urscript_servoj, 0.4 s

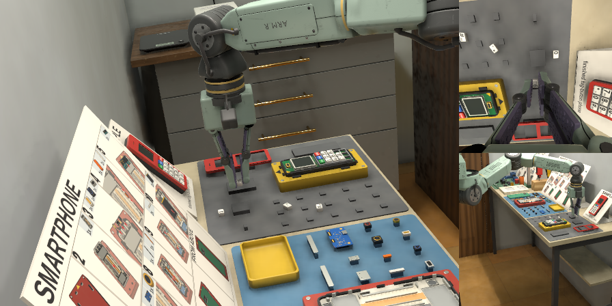R joints -38 110 102 81 68 82 -128, 813 -16 812, 0 0 -100, 100 -1 0, 9. Torso joints 558. Base. Camera 801 934 1259, 2 -92 -39, -99 4 -14
servoj([-0.6698, 1.9247, 1.7780, 1.4169, 1.1881, 1.4341, -2.2393])
rq_move(235)
set_torso([0.558])
set_base([0.000, 0.000, 0.0000])

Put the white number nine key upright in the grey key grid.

servoj([-0.7438, 1.9246, 1.6748, 1.5804, 1.2155, 1.4691, -1.6943])
rq_move(237)
